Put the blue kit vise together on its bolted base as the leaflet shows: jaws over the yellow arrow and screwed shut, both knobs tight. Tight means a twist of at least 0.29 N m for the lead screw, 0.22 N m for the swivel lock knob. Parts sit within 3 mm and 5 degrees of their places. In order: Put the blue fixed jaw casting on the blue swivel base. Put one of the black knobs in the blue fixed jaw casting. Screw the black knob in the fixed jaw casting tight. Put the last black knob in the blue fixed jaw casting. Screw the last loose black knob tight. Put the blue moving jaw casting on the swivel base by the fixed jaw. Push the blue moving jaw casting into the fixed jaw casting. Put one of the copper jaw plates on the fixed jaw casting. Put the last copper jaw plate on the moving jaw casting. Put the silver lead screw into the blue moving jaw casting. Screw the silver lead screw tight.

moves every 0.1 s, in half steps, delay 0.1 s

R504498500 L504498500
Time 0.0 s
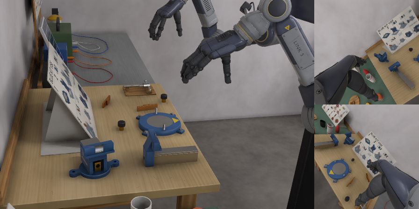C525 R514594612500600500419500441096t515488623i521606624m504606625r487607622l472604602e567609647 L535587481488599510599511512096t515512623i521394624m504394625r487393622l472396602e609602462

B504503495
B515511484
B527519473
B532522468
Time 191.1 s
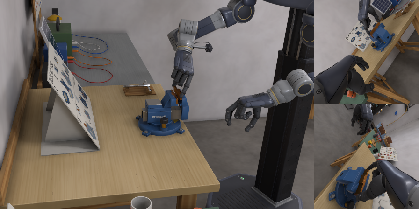C525 R524636578466594493522501402059t516497625i515597625m506545563r490543556l478542551e531615679 L574648533468594489594530482048t515484624i523421625m506422625r490459566l478461559e692613540

R502500502
hold
hold
hold
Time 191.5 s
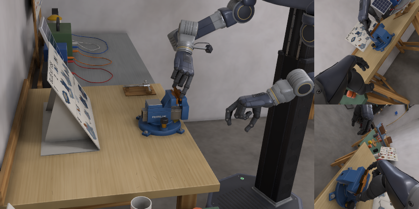C525 R524637578466594493522501402059t516497625i515597625m506545563r490543556l478542551e531615678 L574648534468594489594530482048t515484624i523421625m506422625r490459566l478461559e692613540

hold
Rt499514501i501484502
hold
R500504502
R500512504
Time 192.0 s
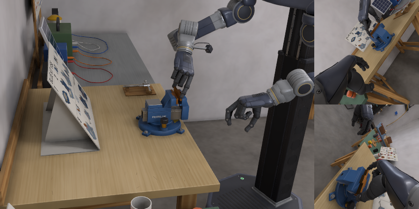C525 R524637578466594493522500402059t515496625i516596626m506545563r490543556l478542551e531615678 L574648533468594489594530482048t515484624i523421625m506422625r490459566l478461559e692613540

R502514504
R502514504
R500510502
R500502502
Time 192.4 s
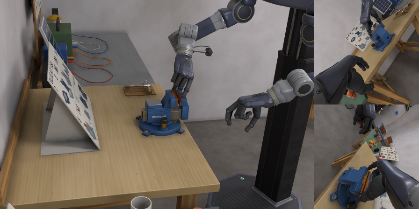C525 R525640578466594493522500402059t515497625i516596626m506545563r490543556l478542551e532617679 L574648533468594489594530482048t515484624i523421625m506422625r490459566l478461559e692613540

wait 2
Rt500509501i500490501
Rt500502500i500498500
R500498504t500499500i500501500
R500494504t500498500i500502500
R500478502t500497500i500503500e492484496
R502460502t500495499i500505499m500500501r500499501l500500501e486472494
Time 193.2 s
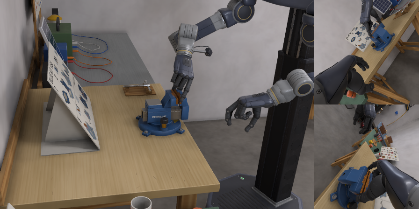C525 R524640578466594493522501402062t515495624i516599625m506545563r490543556l478542551e532617679 L574648533468594489594530482048t515484624i523421625m506422625r490459566l478461559e691613540

R502450502t500495499i500506499m500499506r500498504l500498504
R502450502t500496499m500498507r500499503l500499503
R502468502m500499507r500498506l501498505
Rt500499500m500500506r500499504l500500503
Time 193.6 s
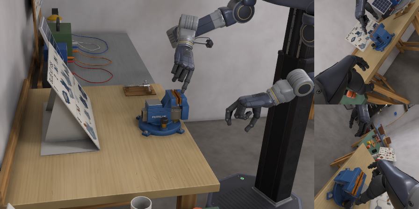C525 R524630578466594493522500402070t515489623i515605624m506543568r490542559l478541554e529611677 L574648534468594489594530482048t515484624i523421625m506422625r490459566l478461559e692613540

Rr500500504l500500503
Rr500500503l500500502
R500498506t500504501i500491501m500500501r500500503l501499503
R492498524498500498500t500512501i500484501
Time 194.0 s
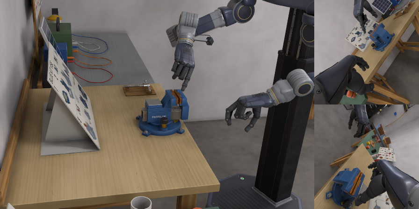C525 R524629578466594493522501402071t515488623i515605624m506543573r490541564l478540557e529610677 L574648533468594489594530482048t515484624i523421625m506422625r490459566l478461559e692613540

R484498546494500496500i500484501
R478498562494500496500t500513500i500487500
R473500574494498496500t500512500i500486500
R469500584494498494500t500513500e519524574
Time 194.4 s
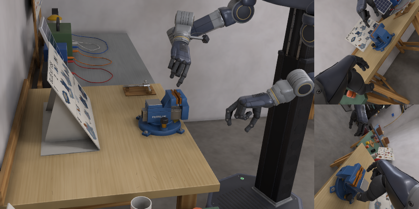C525 R521629586468594490522497402049t515501624i516587625m506543574r490541566l479539560e530614685 L574648533468594489594530482048t515484624i523421625m506422625r490459566l478461559e692613540

R467500590494500494500t500512500i500495500e523520574
R465500590t500502500i500498500e525518568
R467500590500500498500t500505500i500493500m500500499r500500499l500500499e526514560
R467500590t500503500i500499500m500500501r500499500l501500500e526510556
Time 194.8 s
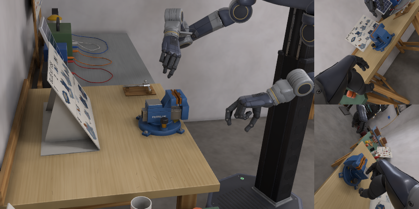C525 R514629605471595486522492403031t515514624i516577625m506543574r490541566l479539560e535619702 L574648534468594489594530482048t515484624i523421625m506422625r490459566l478461559e691613540

R467502588502500500500
R469510588504502500500r500500501
R469522586504502502500
R469532582504502502500
